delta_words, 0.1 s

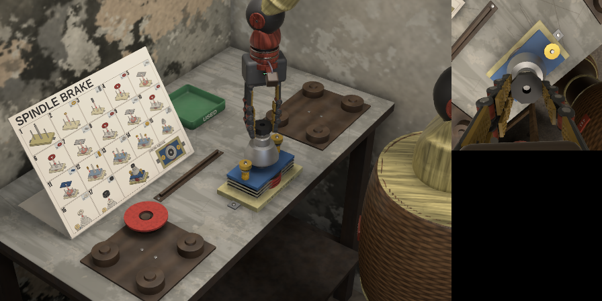R 79 898 1350, 0 100 -1, 98 0 21, 43. Base. Camera 1072, 0 58 81, 100 1 0

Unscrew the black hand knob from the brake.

R left 2 away 4 ccw 31 close 9 B500500500
